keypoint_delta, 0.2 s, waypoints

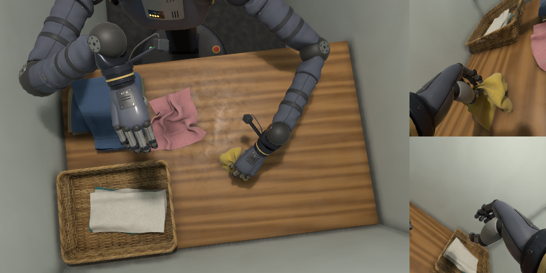R -126 687 69, 14 87 -48, 24 -50 -83, 40, tips 15 19 124, 21 74 126, 4 74 126, -12 75 122, -27 76 109. L 123 1081 1, -14 98 -16, 65 21 73, 7, tips 13 -40 123, 27 -60 125, 6 -64 127, -13 -57 121, -28 -57 109. Base. Camera 1169, 0 100 10, 100 0 0

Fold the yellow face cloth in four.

R500500500501498496499502504t500499500i500500500m500500500l501500500 L494506493500499499509502509t508461476i492522490m499517493r501506498l501501500 B500500500
